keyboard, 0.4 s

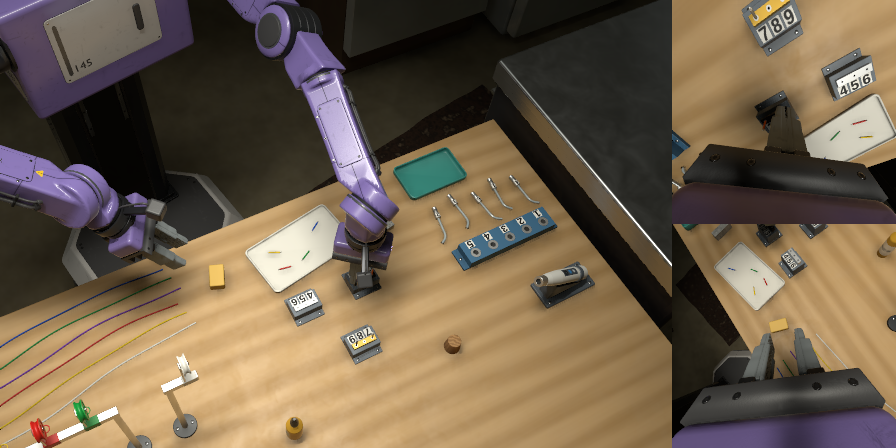R -215 1058 576, 58 82 2, 4 0 -100, 30. L 98 1146 586, -1 100 -6, -98 0 21, 1. Camera 1199, 4 86 52, 100 -5 0

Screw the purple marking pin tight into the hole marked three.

L> q21 z7
